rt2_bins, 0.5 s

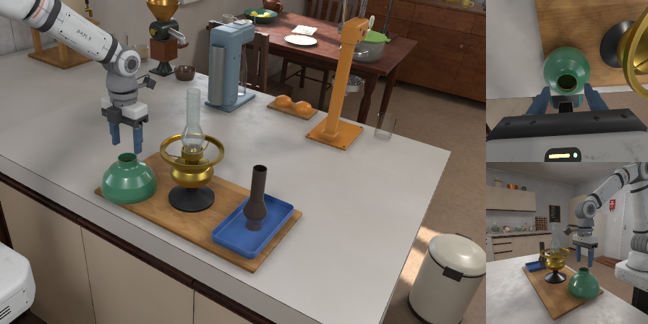R 501 -64 148, -1 0 -100, 0 -100 0, 64. Base. Camera -213 -781 734, 75 39 -53, 51 -86 8

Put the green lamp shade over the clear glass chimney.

0 128 127 123 128 128 128 108 128 128 128
